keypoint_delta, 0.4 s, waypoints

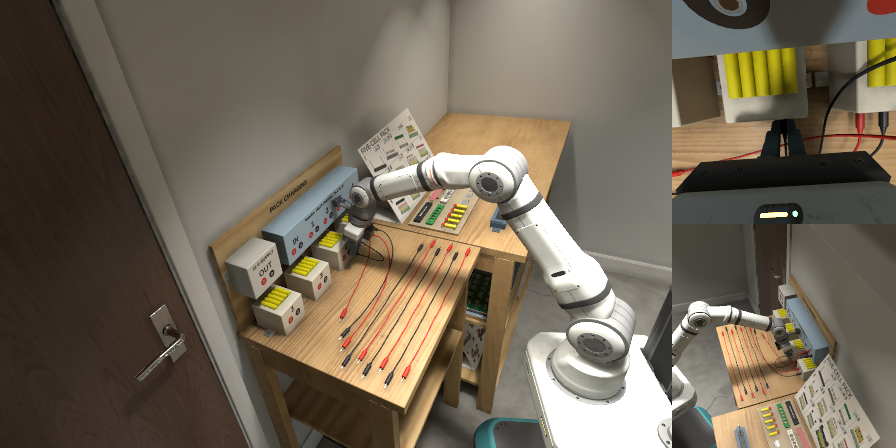R -35 774 1014, -23 97 13, 51 0 86, 9. Base. Camera 821, -7 55 83, 99 12 0

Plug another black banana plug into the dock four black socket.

R502502499492499490505499511 B500500500
